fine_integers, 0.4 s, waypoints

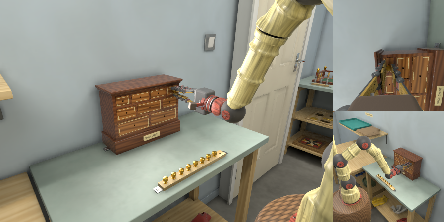R 675 78 210, 96 29 3, 3 1 -100, 16. Base. Camera -142 471 462, 86 -36 -35, -39 -92 0
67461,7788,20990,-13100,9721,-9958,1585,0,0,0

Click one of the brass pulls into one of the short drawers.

68420,8099,21053,-13110,9724,-9962,793,1,-1,-1
